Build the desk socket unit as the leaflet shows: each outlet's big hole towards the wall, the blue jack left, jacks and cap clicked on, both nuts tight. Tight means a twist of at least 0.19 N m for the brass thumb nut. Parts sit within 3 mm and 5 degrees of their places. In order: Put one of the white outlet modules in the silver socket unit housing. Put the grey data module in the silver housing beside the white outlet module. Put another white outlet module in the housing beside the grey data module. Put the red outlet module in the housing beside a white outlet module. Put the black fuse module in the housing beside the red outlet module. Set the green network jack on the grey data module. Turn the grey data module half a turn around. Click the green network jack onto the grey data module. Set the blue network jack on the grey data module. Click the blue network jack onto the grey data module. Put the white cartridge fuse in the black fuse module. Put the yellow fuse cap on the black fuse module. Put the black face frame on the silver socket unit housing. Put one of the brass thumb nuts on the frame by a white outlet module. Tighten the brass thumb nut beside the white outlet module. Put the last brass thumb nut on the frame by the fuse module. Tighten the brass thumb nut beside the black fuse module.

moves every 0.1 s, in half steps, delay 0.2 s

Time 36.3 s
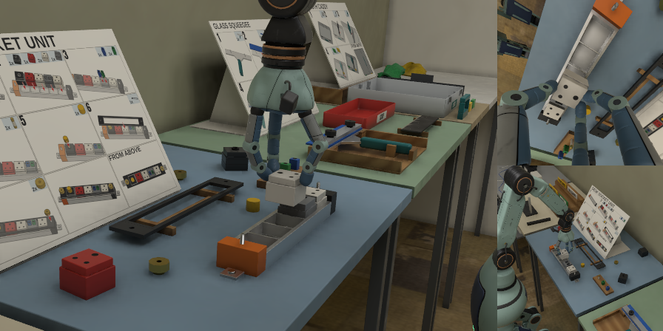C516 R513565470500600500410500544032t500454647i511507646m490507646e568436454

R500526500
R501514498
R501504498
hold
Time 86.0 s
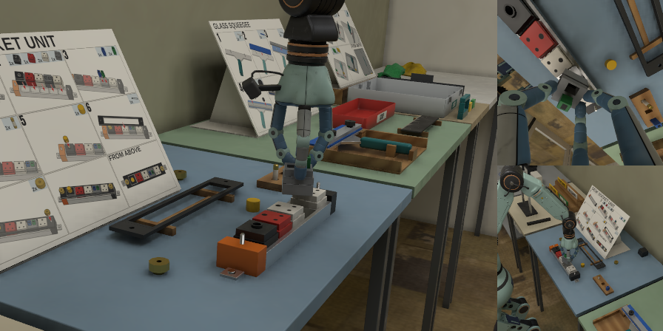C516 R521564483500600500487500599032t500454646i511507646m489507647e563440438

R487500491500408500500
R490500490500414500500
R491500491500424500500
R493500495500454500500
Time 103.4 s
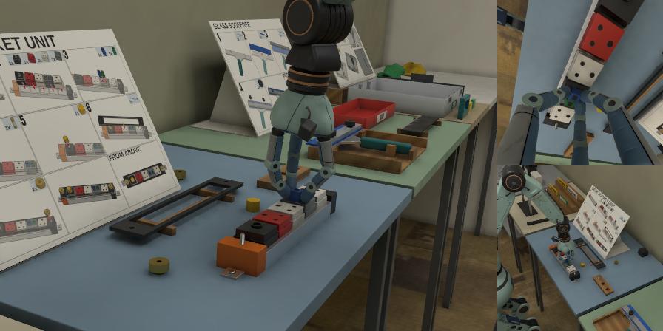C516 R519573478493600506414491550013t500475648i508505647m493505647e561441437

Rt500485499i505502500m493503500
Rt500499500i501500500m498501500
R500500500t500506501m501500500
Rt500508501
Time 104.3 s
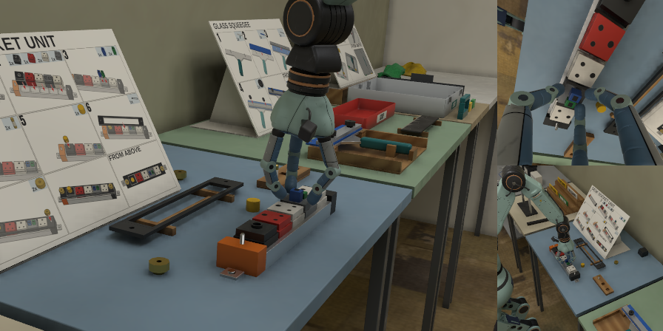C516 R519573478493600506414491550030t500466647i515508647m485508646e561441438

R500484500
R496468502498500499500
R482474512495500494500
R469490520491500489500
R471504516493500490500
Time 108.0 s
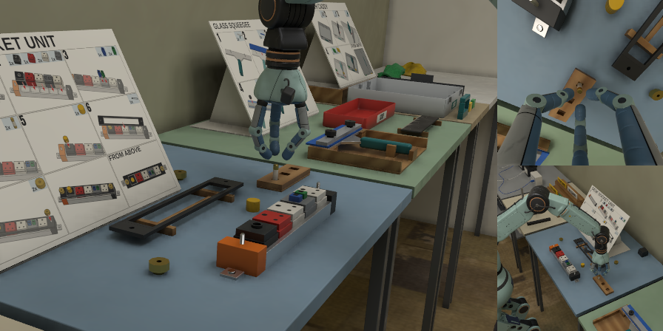C516 R515573529500600500409500542022t500481647i516510646m484510646e553463466

R501516498
hold
hold
Rt500506499i496498500m503498500
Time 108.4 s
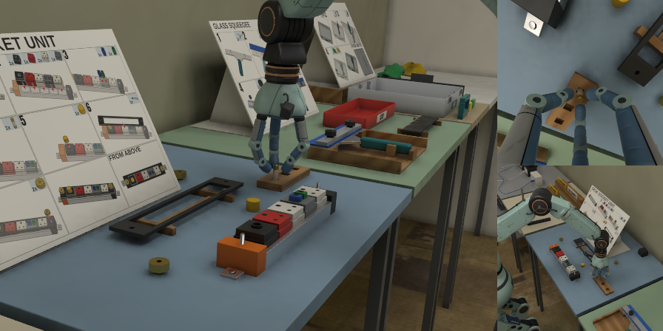C516 R515578529500600500409500542022t500481647i516510646m484510646e552465468

hold
Rt500505500i496497500m504497500
Rt500504500i496497500m504497500
Rt500504500i496497500m504498500
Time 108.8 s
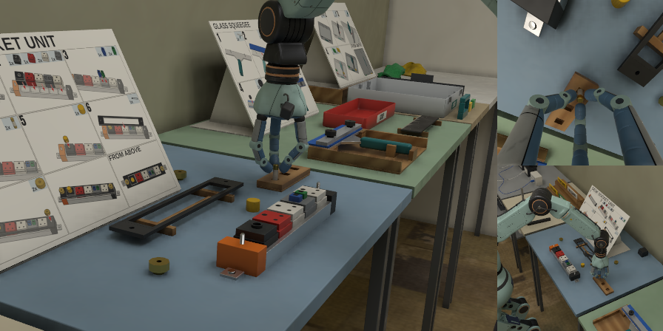C516 R515578529500600500409500542013t500486646i513508646m487508646e552465468

Rt500505500i496497500m504498500
Rt500499500i500500499m504498500
Rt500502499i497498498m502499499
Rt500506497i491495495m507496496
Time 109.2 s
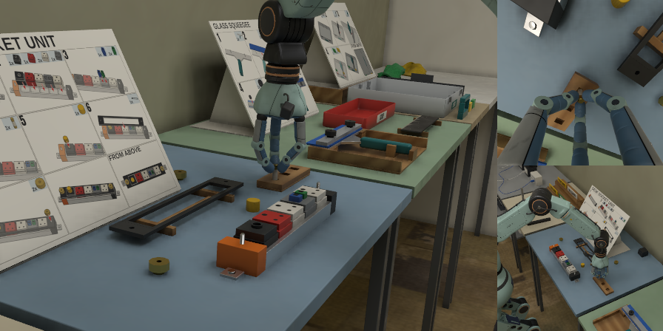C516 R515578529500600500409500542007t500489647i511506647m490506647e552465468

Rt500509496i488493494m509495494
hold
Ri490494495
hold
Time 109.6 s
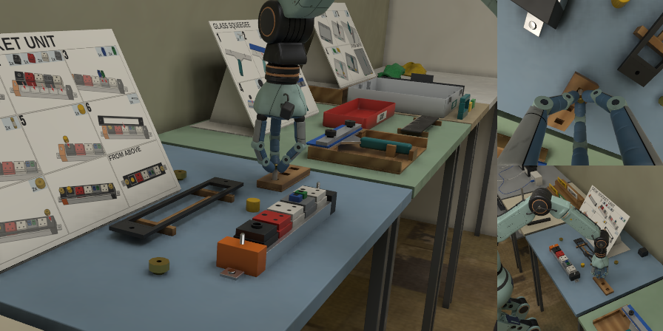C516 R515578529500600500409500542005t500490646i510506647m491505646e552465468

hold
R500482500502500501500
R499464492503500502500
R497456466510500510500
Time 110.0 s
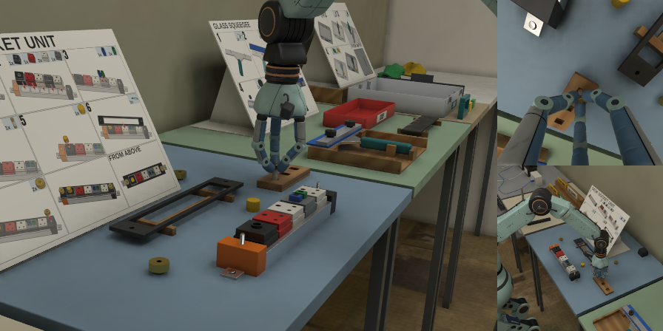C516 R515576529500600501409499542005t500490646i510506647m491505646e553464467

R493456437519500518500
R491452408524500525500
R489452387528500527500
R489462380519500521500t500508496i490493494
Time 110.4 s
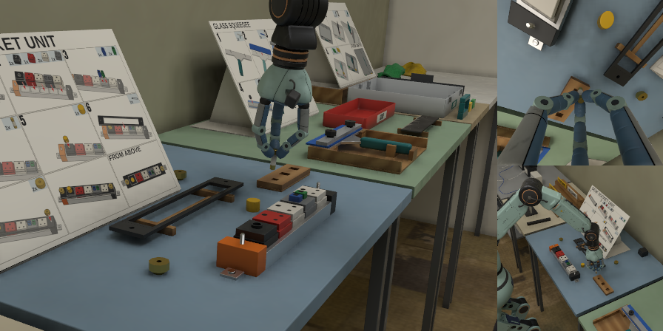C516 R514568520490599511410486542005t500490646i510506647m491505646e556454458

R487476376507500515500
R486490378497500508500
R485498376492500501500t500509495i488492493m510495494
R485502376488498496500t500510495i487491492m512494493
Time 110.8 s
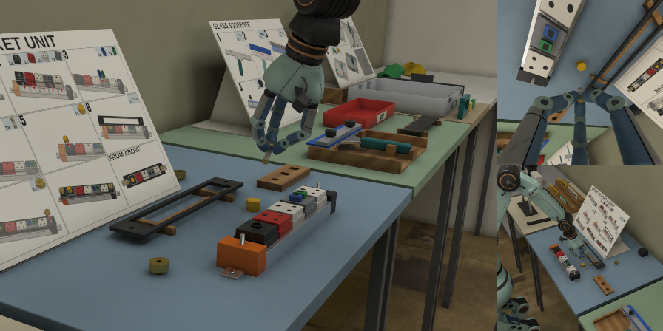C516 R511560489475594523414468539005t500490646i510506647m491505646e567437433

R483504375483498490500t500510494
R482506377477500477500
R480508383476502468500
R485516411479500471500t500510495i486491491
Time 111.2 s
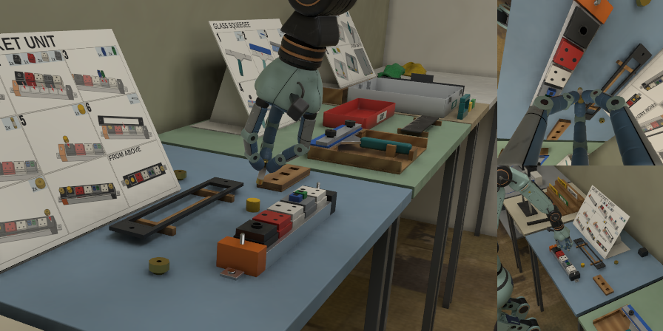C516 R509561465480597514412476541005t500490646i510506647m491505646e570434426

R489522439483500478500
R495516469489500487500
Rt500508496i489492493m510495494
Rt500507497i491493495m508496496
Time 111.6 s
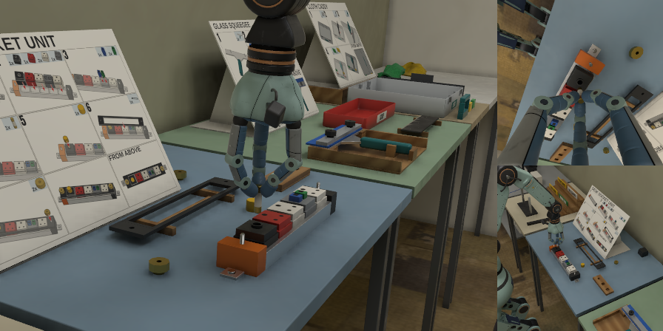C516 R506564447499600501410499543005t500490646i510506646m491505646e562437425

hold
hold
R501502498500500503500
R502504497501500506500
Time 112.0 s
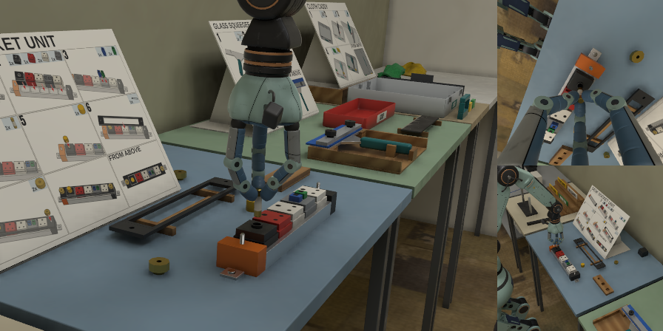C516 R506564447500600501410499543005t500490646i510505647m491505646e562437425

R502506497501500506500
R501506498499500504500
R501504498
hold
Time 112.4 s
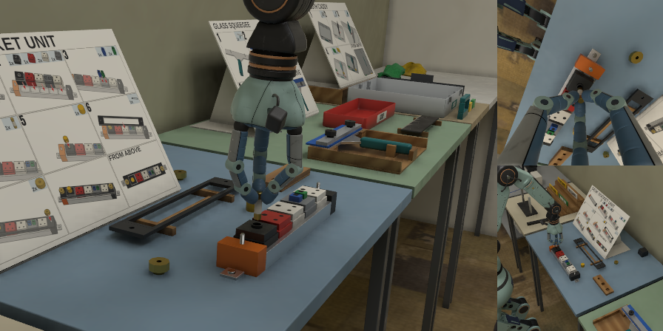C516 R507565446496600501410496543005t500490646i510505647m491505646e562437425

R500500500
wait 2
R500502500
R500504500
R500506500
R500508500
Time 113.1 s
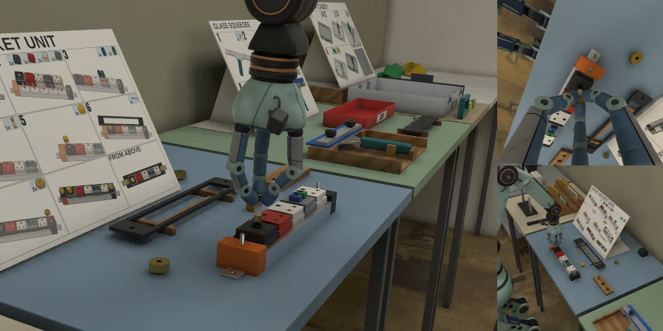C516 R507566446496600501410496543005t500490646i510505647m491505646e562437425

R500510500
R499512502
R499510502
R500510500
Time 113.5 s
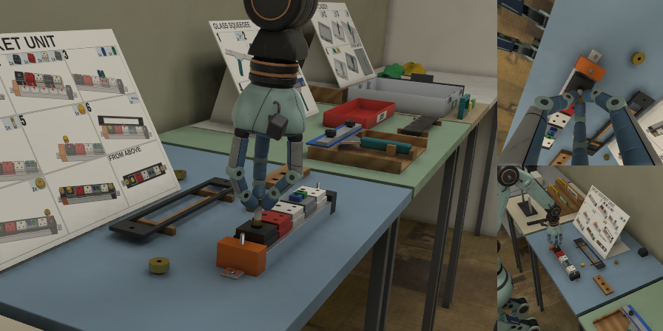C516 R507568446496600501410496543005t500490646i510505647m491505646e561438426

R501510498
R500510500
R500510500
R500512500
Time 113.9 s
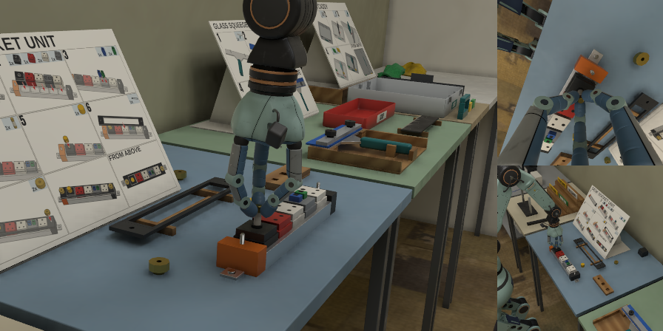C516 R507570446496600501410496543005t500490646i510505647m491505646e559438426

R500512500
R500510500
R500510500
R500510500
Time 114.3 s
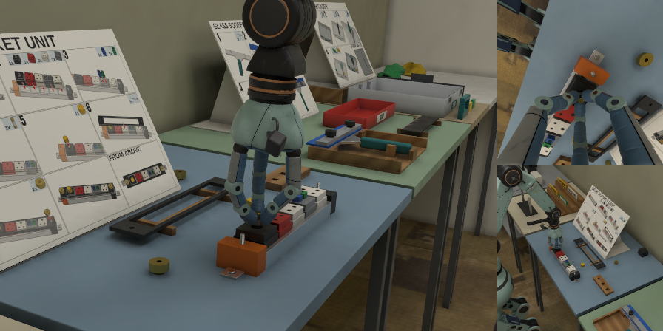C516 R507573446496600501410496543005t500490646i510505647m491505646e557440427

hold
R500500500t501509496i489492493m510496495
hold
hold
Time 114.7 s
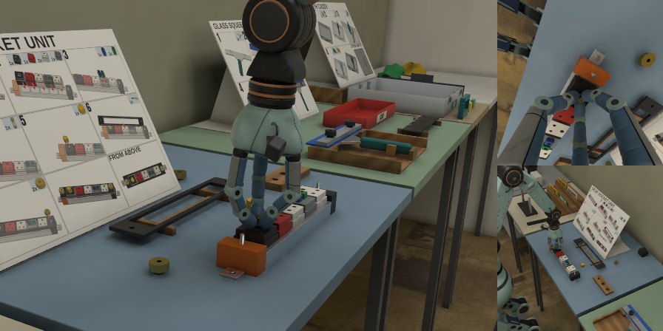C516 R507573446496600501410496543005t500490646i510505647m491505646e557440428

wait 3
Rt500504498i494496497m505498498
Rt500500499i499500500m501500500
R500500500t500498500i502501500m498501500
Rt500496500i504502500m496502500
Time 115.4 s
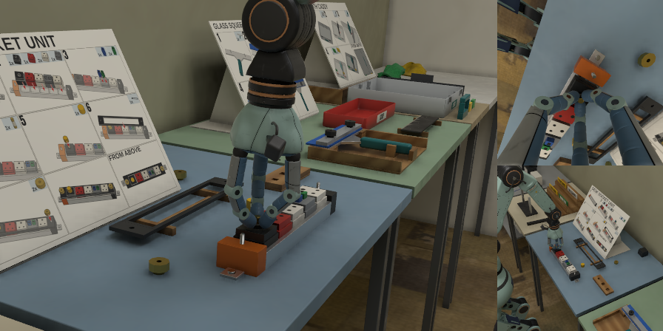C516 R507573446496600501410496543006t500490647i510506647m491505646e557440428

Rt500489500i509505499m491505499
Rt500487500i510506500m489506500
Rt500491500i507504500m492505500
hold
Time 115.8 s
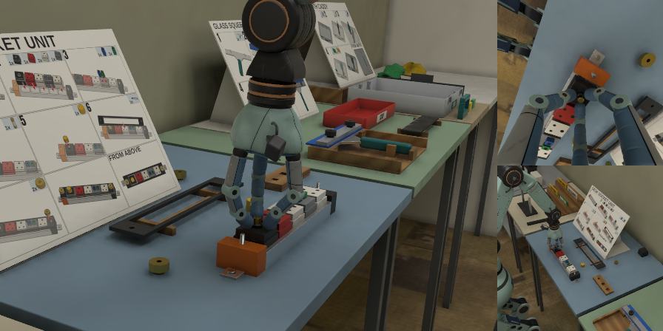C516 R507573446496600501410496543020t500481647i516509647m485509646e557440428

hold
hold
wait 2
R500490500
R500474503
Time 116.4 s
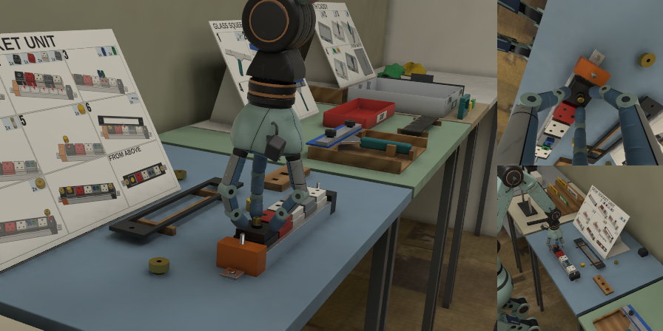C516 R507573446496600501410496543033t500475647i521512647m479512646e557440428

R501468520507500510500
R503476548516500526500
R505484577521500532500
R502490597522500525500
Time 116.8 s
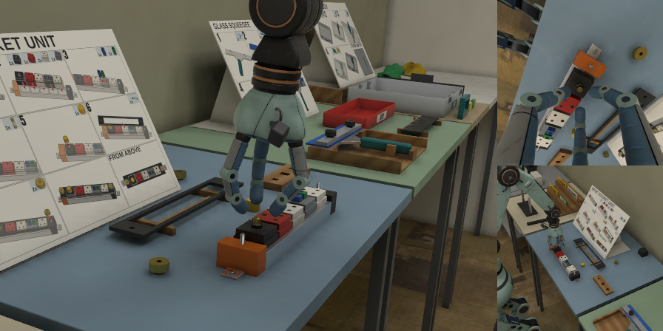C516 R506568450490599505410489543033t500475647i521512647m479512646e561438426

R500498608515500513500
R499506612507500500500
R499518609496500485500
R495532604482500470500
